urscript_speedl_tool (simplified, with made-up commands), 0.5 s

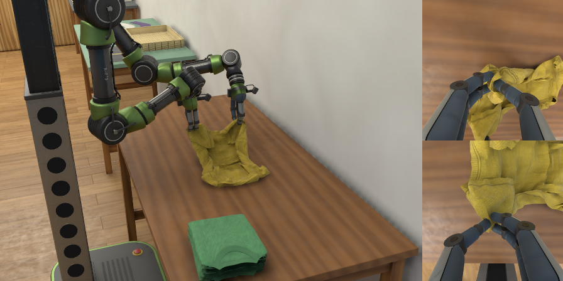R -94 750 1697, 4 100 9, 31 7 -95, 0, tips 0 -11 145, 12 5 147, -12 5 147. L 91 749 1748, 2 100 -6, 27 -6 -96, 0, tips 0 8 146, 12 -6 148, -12 -6 147. Base. Camera 876, -1 43 90, 100 3 0

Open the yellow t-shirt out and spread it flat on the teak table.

right: speedl(in_tool([0.008, -0.006, -0.099, 0.00, 0.00, 0.00]), a=5)
right: rq_move(255)
right: set_thumb([0.000, 0.000, 0.000])
right: set_index([0.000, 0.000, 0.000])
right: set_middle([0.000, 0.000, 0.000])
left: speedl(in_tool([0.000, 0.008, -0.098, 0.00, 0.00, 0.00]), a=5)
left: rq_move(255)
left: set_thumb([0.000, 0.000, 0.000])
left: set_index([0.000, 0.000, 0.000])
left: set_middle([0.000, 0.000, 0.000])
set_base([0.000, 0.000, 0.000])
